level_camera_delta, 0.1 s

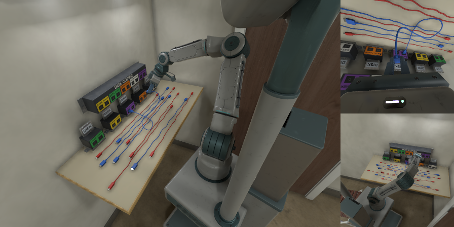R -146 502 868, -50 86 5, -10 0 -99, 16. Base. Camera 676, -3 62 78, 100 4 0

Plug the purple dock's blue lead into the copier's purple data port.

R512489550500514499484 B500500500
